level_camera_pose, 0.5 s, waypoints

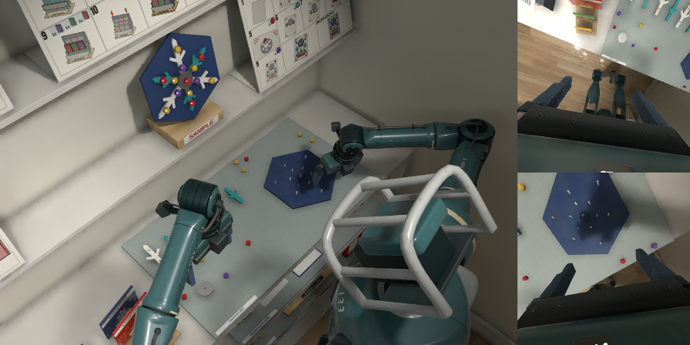R 209 1215 994, -12 97 23, 89 0 45, 110. L -111 966 565, 0 100 0, 58 0 81, 110. Base. Camera 1354, -1 77 64, 100 1 0
R552804498488597523589500545110 L472741391500600500558500581110 B500500500

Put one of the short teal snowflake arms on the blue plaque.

R552804498488596523589500545110 B512507647
